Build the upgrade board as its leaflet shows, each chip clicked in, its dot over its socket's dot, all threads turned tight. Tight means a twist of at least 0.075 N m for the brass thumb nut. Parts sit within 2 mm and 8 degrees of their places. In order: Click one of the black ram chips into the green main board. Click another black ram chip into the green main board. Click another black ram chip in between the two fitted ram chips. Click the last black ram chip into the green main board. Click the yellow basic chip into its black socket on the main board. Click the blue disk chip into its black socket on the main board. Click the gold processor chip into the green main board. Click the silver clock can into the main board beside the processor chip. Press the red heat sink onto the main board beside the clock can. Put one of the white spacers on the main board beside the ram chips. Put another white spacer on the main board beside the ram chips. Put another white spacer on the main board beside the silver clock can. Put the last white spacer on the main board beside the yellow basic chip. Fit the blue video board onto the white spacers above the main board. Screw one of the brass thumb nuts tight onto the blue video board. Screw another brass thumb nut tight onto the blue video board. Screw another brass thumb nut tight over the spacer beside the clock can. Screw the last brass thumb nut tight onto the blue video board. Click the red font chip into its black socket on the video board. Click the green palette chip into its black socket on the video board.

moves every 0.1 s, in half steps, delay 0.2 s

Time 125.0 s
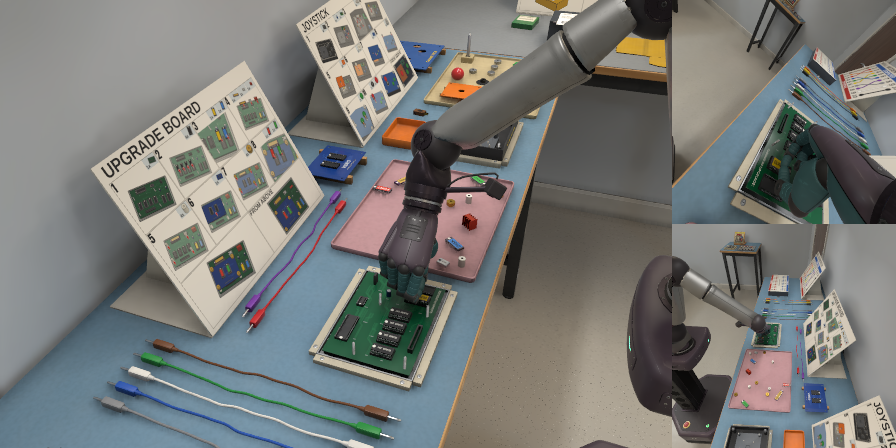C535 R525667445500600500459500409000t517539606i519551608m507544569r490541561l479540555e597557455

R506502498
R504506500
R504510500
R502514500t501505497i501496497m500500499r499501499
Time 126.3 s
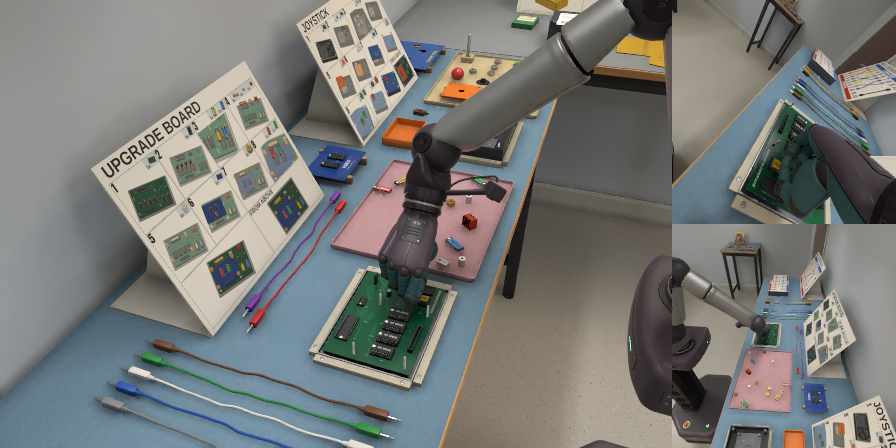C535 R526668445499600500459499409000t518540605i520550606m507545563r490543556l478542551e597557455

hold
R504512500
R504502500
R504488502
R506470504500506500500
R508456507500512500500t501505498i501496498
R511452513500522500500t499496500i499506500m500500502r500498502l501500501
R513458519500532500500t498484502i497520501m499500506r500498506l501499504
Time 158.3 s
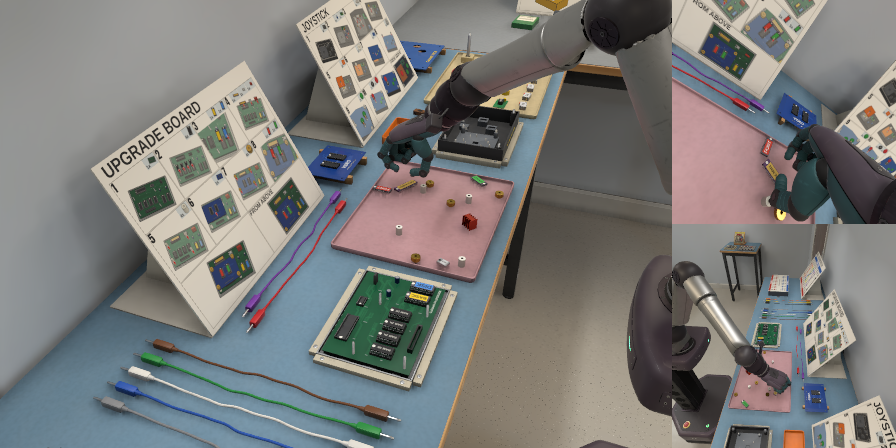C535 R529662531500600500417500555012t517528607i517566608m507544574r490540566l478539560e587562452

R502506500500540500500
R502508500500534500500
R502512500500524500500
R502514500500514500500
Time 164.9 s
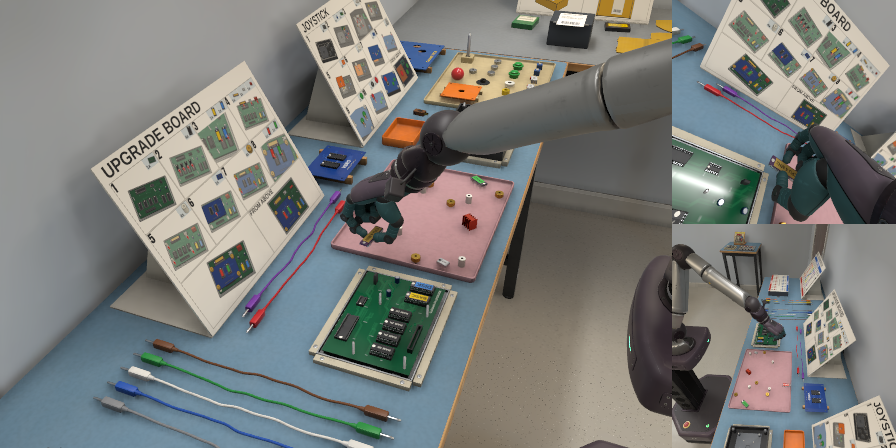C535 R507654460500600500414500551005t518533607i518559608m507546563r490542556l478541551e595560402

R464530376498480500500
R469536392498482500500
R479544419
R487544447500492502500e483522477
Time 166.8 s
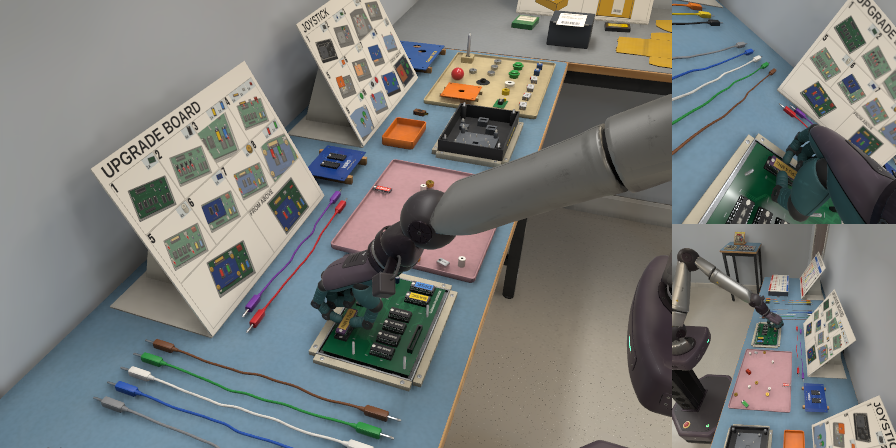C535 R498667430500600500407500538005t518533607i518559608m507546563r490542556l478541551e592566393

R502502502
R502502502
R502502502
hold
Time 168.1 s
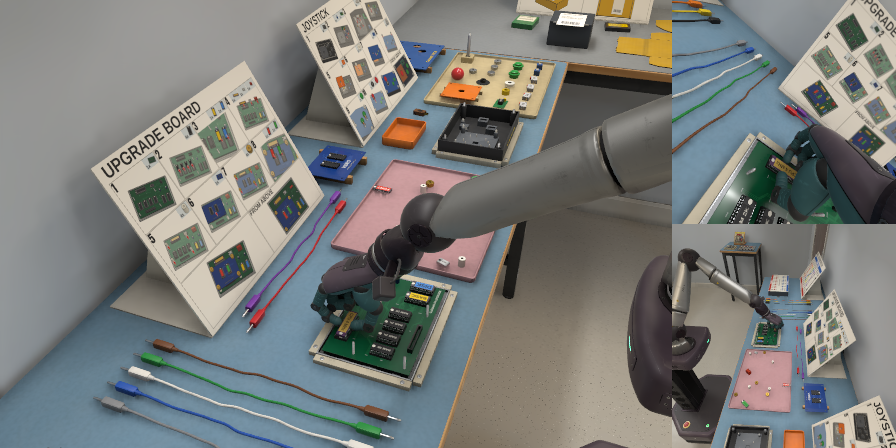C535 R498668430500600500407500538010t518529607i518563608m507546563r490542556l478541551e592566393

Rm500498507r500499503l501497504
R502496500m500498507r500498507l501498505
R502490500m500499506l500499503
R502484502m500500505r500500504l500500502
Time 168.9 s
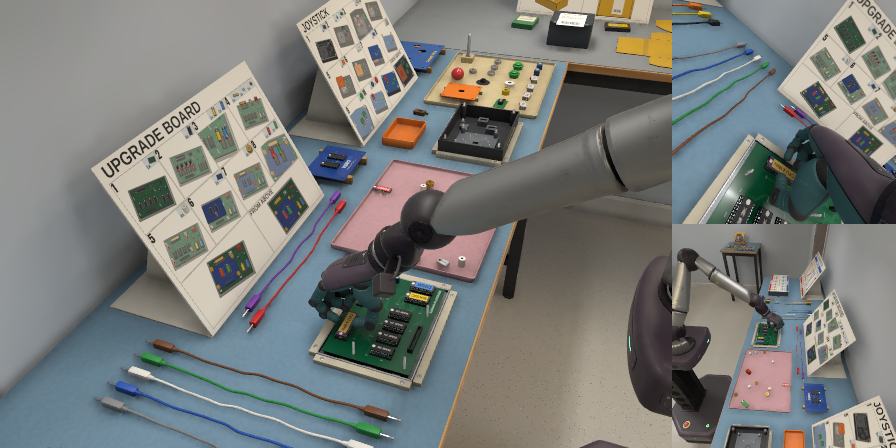C535 R498666430500600500407500538010t518529606i518565608m507543574r490541565l479539558e593566393

R504494504
R506496506
R506496506
hold
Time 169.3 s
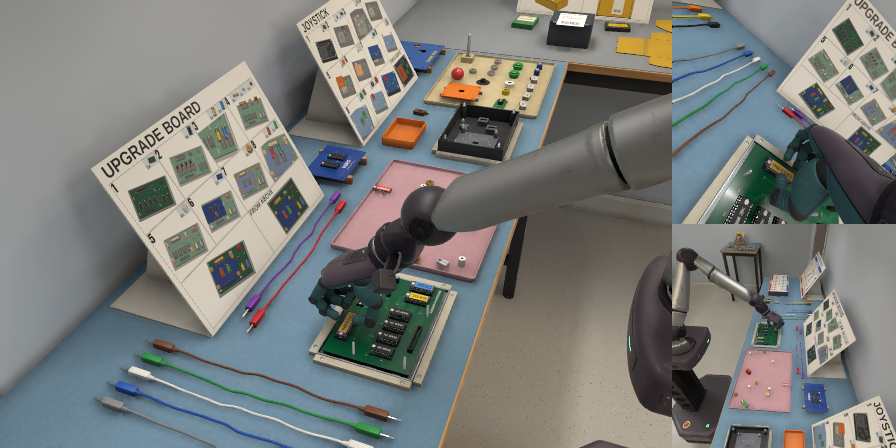C535 R499665430500600500407500538010t518529606i518565608m507543574r490540566l478539559e593565393

hold
R502498502t499505500i500495500
hold
Ri501494500
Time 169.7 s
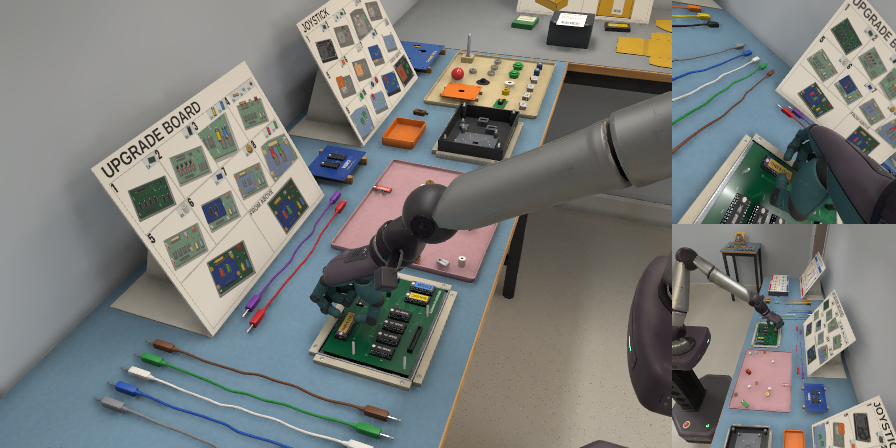C535 R499665431500600500407500538009t518530607i518564608m507543574r490540566l478539560e594565393

Rt500502500i501494500
Ri501494500
Rt500502500i500494500
Rt500503500i500495499
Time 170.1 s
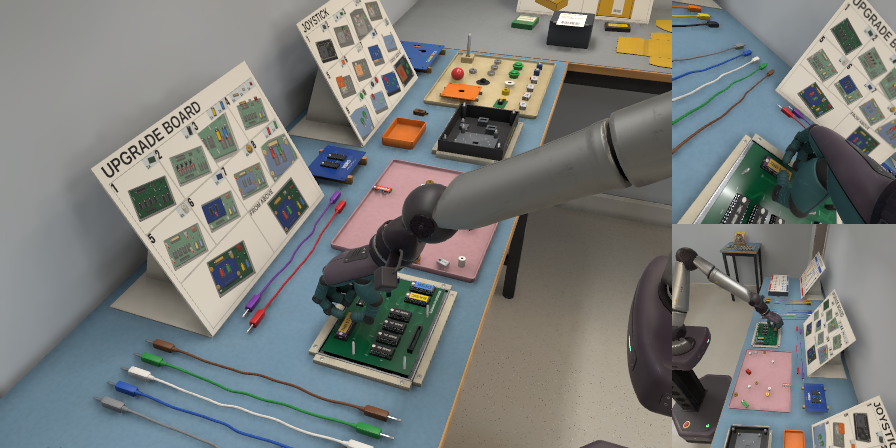C535 R499665431500600500407500538000t517534607i519556608m507543574r490540566l478539560e594565393

Rt500503500
Rt500503500
Rt500503500i500499500
R502500502t500504500
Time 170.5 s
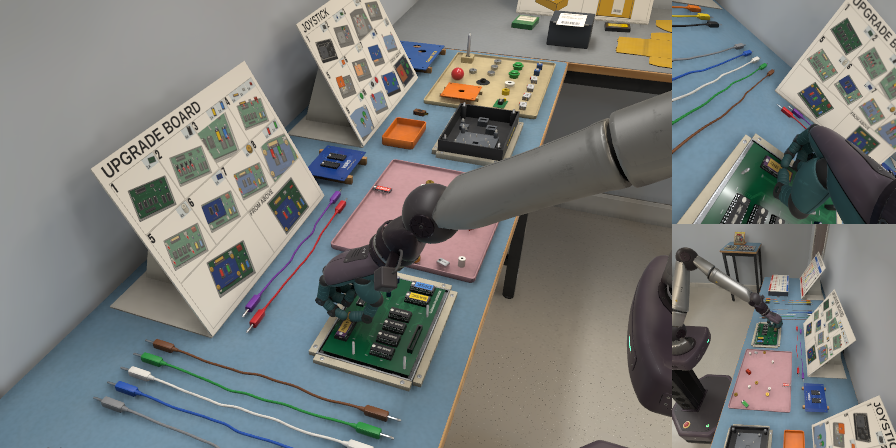C535 R499665431500600500407500538000t517538607i519552608m507543574r490540566l478539560e594565393

R502504502t500505500
R502508500t500501499i500498499
R502510500t501502498i501496498m500500498r500500499l501500498
R502508502t501502498m500500497r500500497l501500497
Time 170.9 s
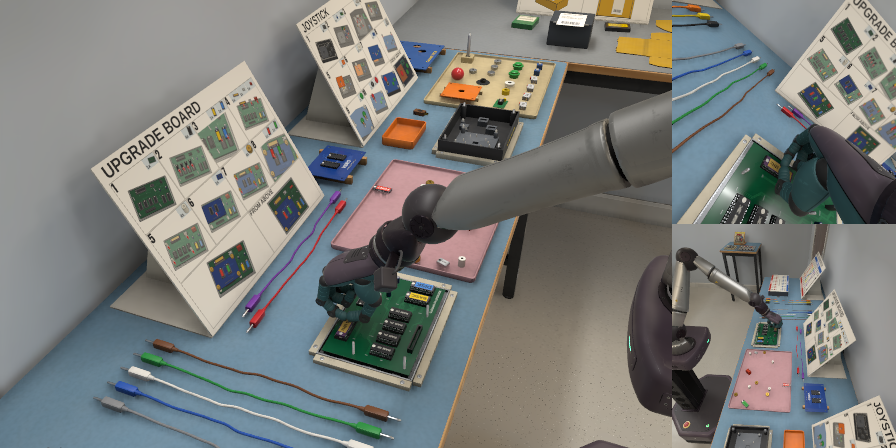C535 R499666431500600500407500538000t517540607i519552608m507543574r490540566l478539560e593565393

R502504504m500500497
R500502506m500500497r500500497l500501498
R500500502m500500497l500501498
R498498498i500498499r499501498
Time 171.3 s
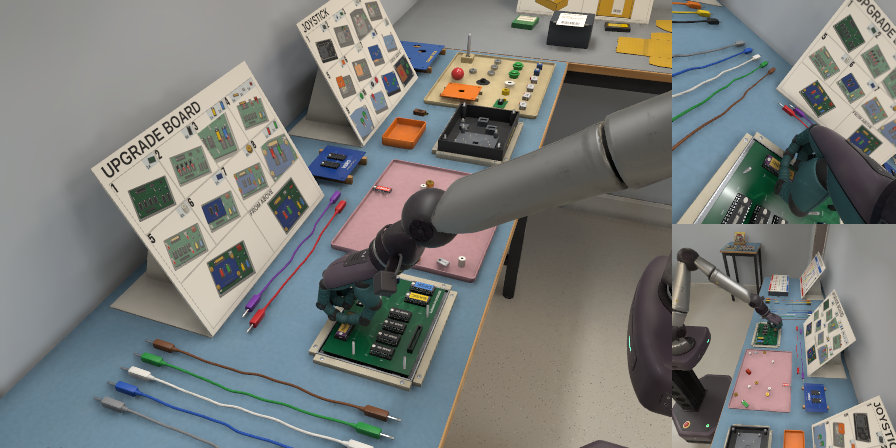C535 R499667431500600500407500538000t517540607i520551608m507544570r490540562l479539556e592566394

R502498494
R506498494i500499499
R510498497t500502499
R510498503
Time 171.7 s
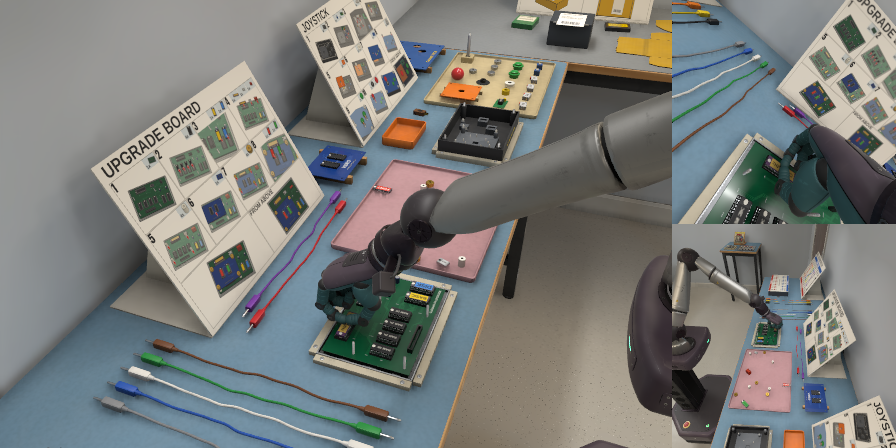C535 R499667430500600500407500538000t517540607i519551608m507544569r490541561l479540555e592566393

R506498508
R502500508
R498500504
R498500500
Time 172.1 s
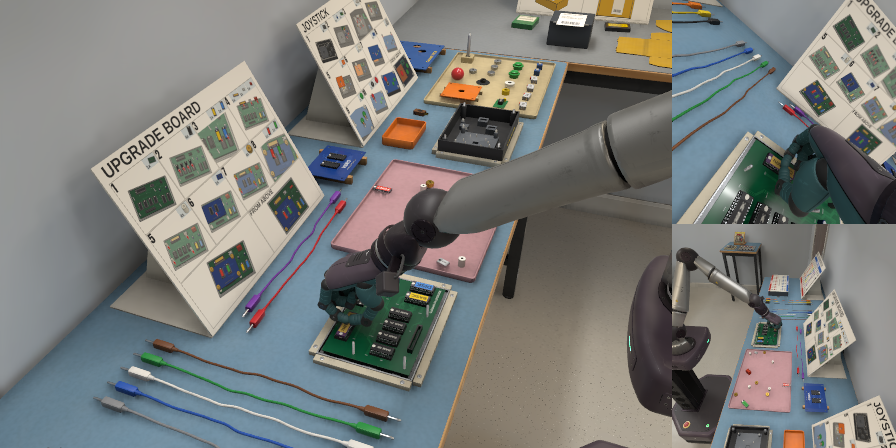C535 R500667431500600500407500538000t517540606i519551608m507544569r490541561l479540555e593565394

R500502498
R502506498
R502510500
R502512500t501505497i501496498m500500499
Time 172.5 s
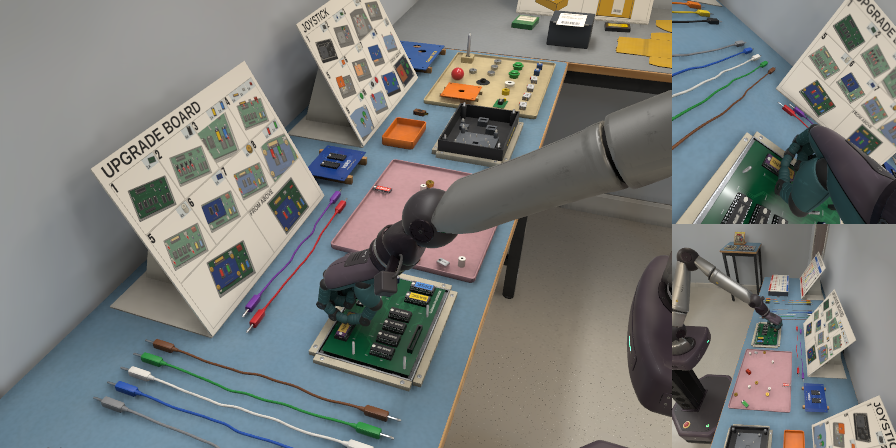C535 R499667431500600500407500538000t517540606i519551607m507544569r490541561l479540555e592566394

R502516500t501507496i501494497m500500497r500501498l500501498
R504520498500500498500r500501497
R504522498t501507497m500500497l500501498
R504524498m500501498r500501497l500501498
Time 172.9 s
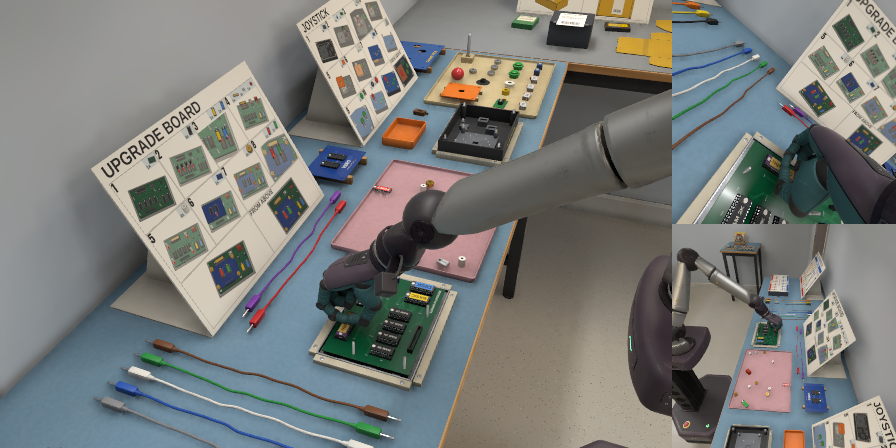C535 R499668431499600500407499538000t517540605i520550606m507544566r490542559l478541553e592566394

Rm500501498l500501498
R504522498m500501498r500501498
hold
hold
R504510498
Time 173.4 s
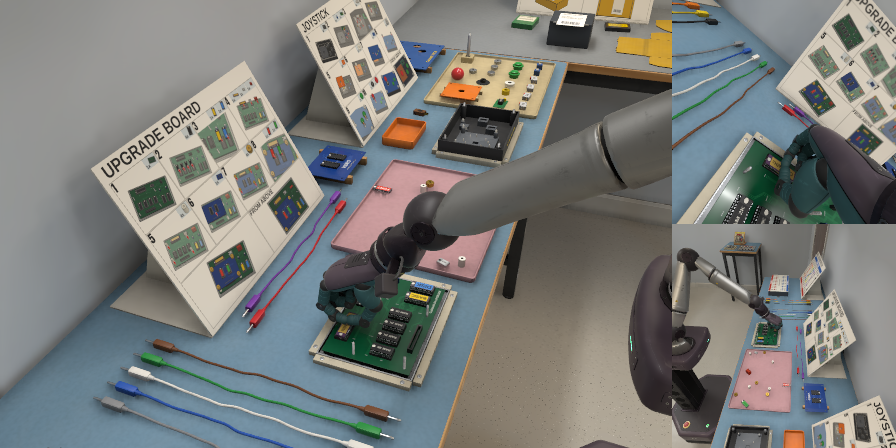C535 R499668431499600499408499538000t517540605i520550606m507545563r490543556l478542551e592566395

R504498498
R506482500500496496500
R508464503500492498500
R511454509500484500500t501502499i500500499m500500502r500499502l501499501
R517456515500474500500t500493500i498510500m499500504r500496504l501498505
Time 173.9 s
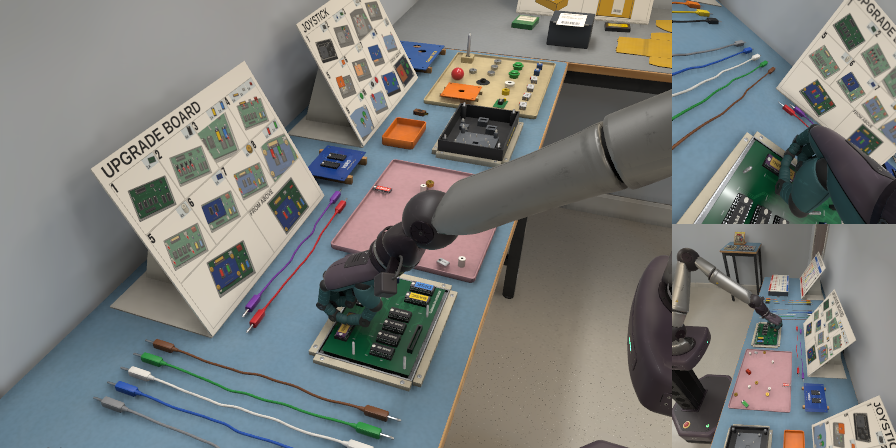C535 R499666431500600499407500537000t517540606i519550607m507545563r490543556l478542551e593565395

R521464519500464500500t500487501i498517501m500497508r500498508l501498507e525454583
R525470522500456500500t500486502m500499509r500499507l500499504
R525474522500454500500i499509501
R528476524500452500500t500496500m500501504r500500502l500500502
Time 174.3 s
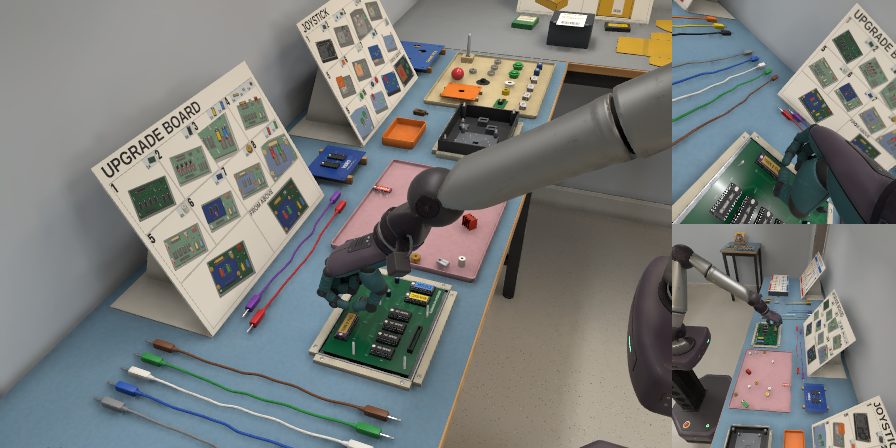C535 R502660433501600500402501520009t517530607i518565608m507543570r490540563l479540557e597558407

R527480522500450500500r500500502l500500502
R528482524500450502500
R527484522498450502500l501499501
R528486524498450502500
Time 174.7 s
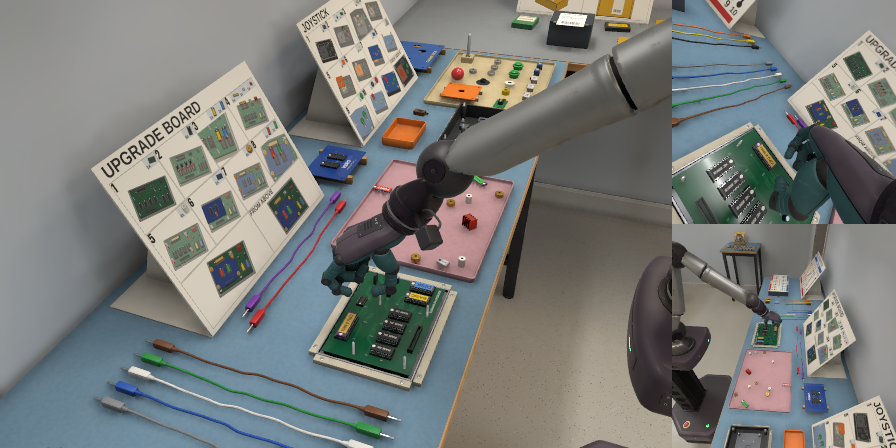C535 R505657437501600500400501496015t517526607i517568608m507544574r490540566l478540559e601553422

R526488524498450502500
R526490524500450502500
R526490524500450502500
R528492524500450500500
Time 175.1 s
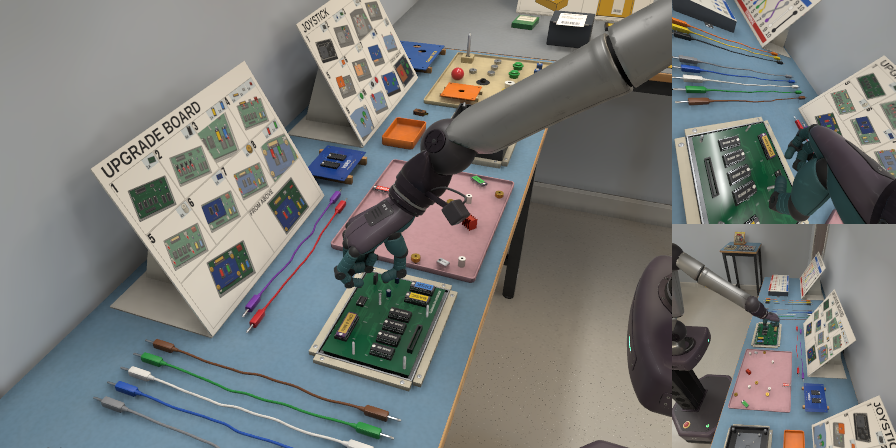C535 R510655441500600500406500466015t517526607i517568608m507544574r490540566l479539559e602552430

R528494524500452500500
R530496524500452500500
R528496524498452500500
R528496524498450500500
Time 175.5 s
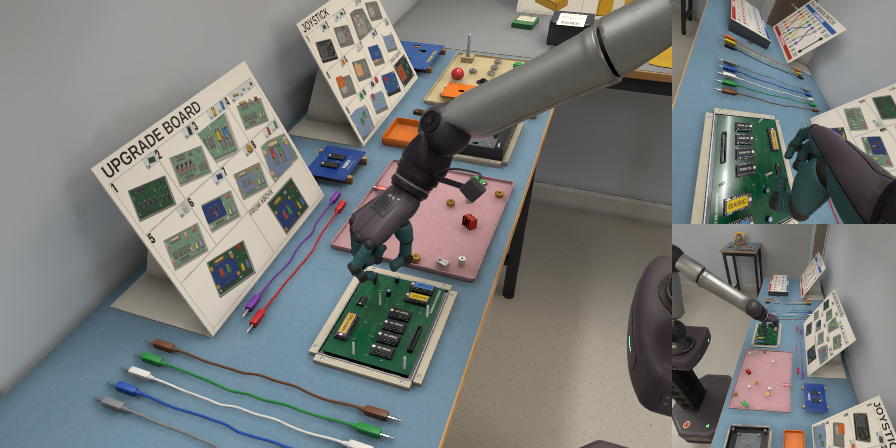C535 R513654444500600500417500444015t517526607i517568608m507544574r490540566l479539559e600552434

R528496524498450500500e473512518
R528496524500450500500
R528498524500452500500
R527498522500452500500
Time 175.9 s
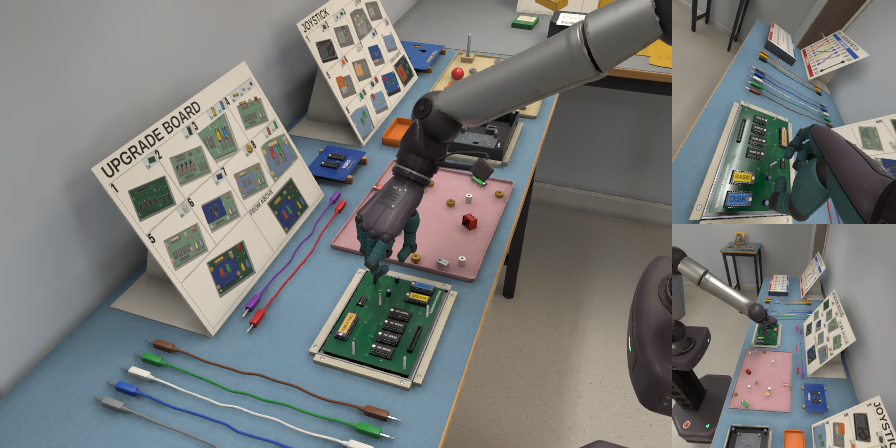C535 R518654448500600499438499421015t517526607i517568608m507544574r490540566l479539559e597554437

R527500522500452500500
R527500522500450500500
R528502524500450498500
R528502524500450500500
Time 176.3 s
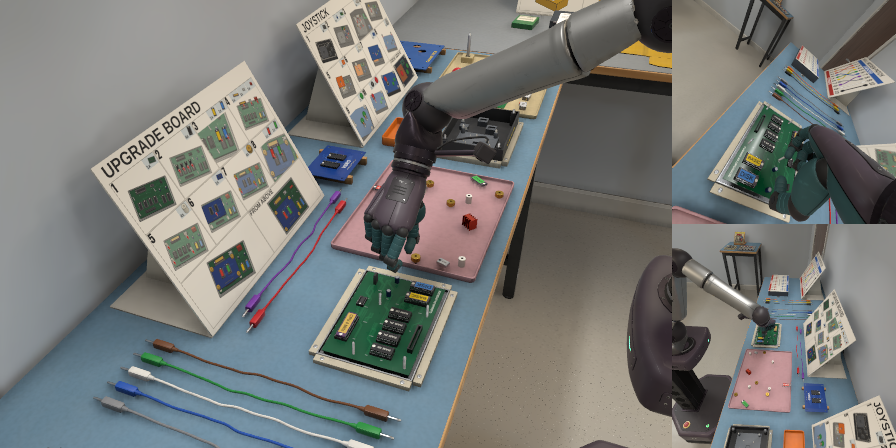C535 R522654452500600500462500408015t517526607i517568608m507544574r490540566l479539559e593556440

R526502524500452500500
R527502522498452500500
R528502524500452500500
R528504524500450500500
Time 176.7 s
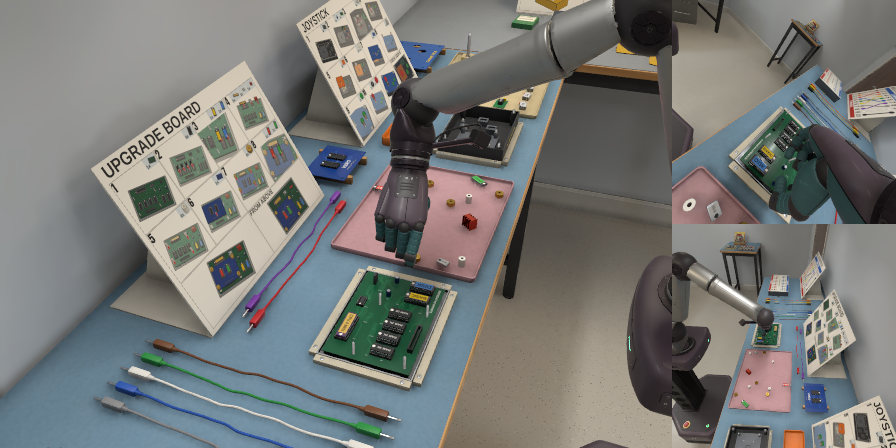C535 R526654455500600500485500401015t517526607i517568608m507544574r490540566l479539559e590558444

R528506524500450500500e477516509
R528508524500450500500
R527508522500452498500
R525508522500452500500
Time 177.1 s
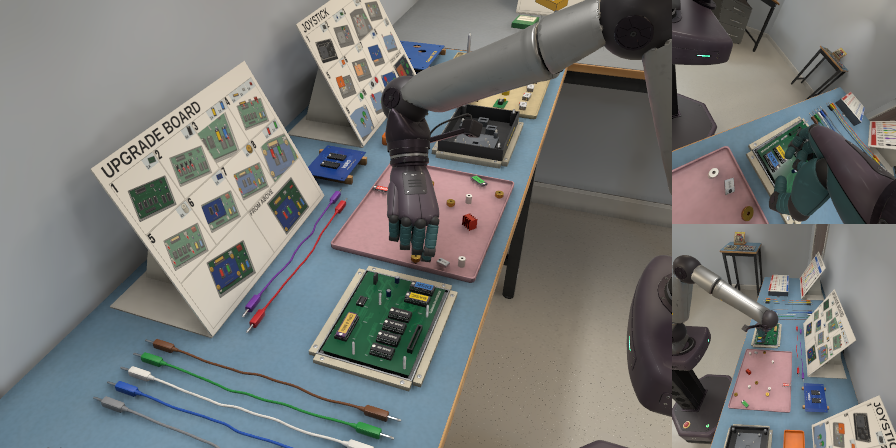C535 R530655459500600500513500401015t517526607i517568608m507544574r490540566l479539559e587560446

R525510522500452500500
R526512524500452500500
R527514522500450500500
R527518522500452500500
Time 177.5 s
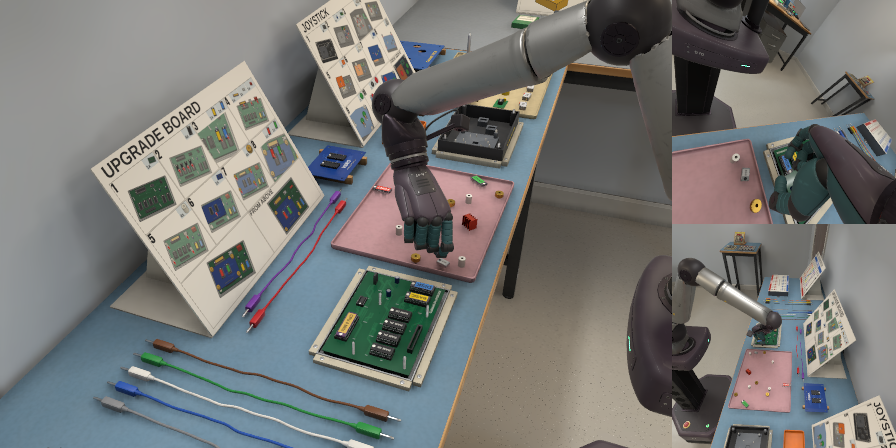C535 R534657463500600499542500409015t517526607i517568608m507544574r490540566l479539559e584562447

R527522522500454500500
R523526521500458500500
R519532515500466500500
R515536511500476500500e489512517
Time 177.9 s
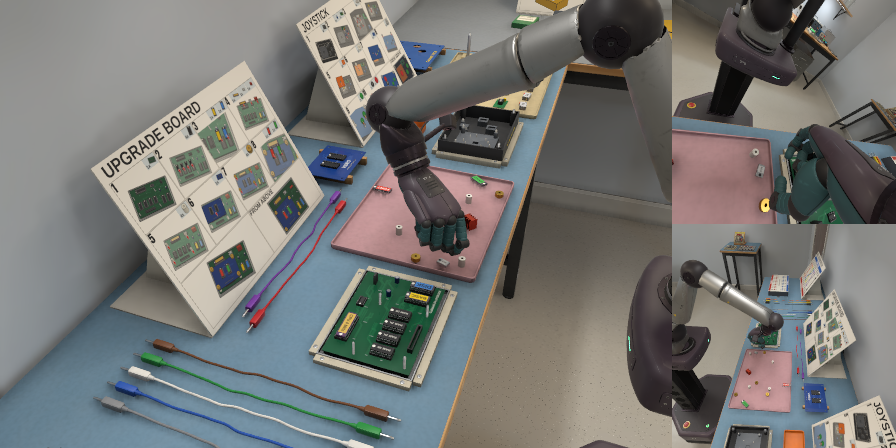C535 R538660466500600499562500422015t517526607i517568608m507544574r490540566l479539559e583564449

R510534507e491510517
R506524504500494500500e493508514
R502514502
hold
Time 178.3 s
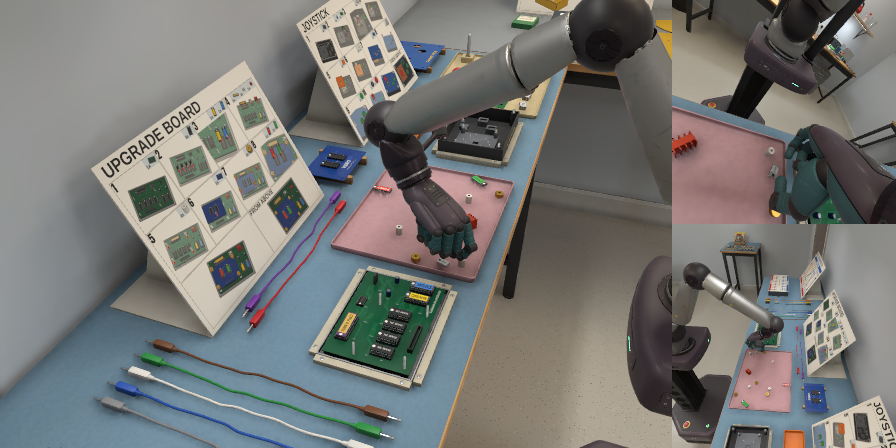C535 R540665468500600499572499430015t517526607i517568608m507544574r490540566l479539559e581565451

hold
hold
hold
R502502500
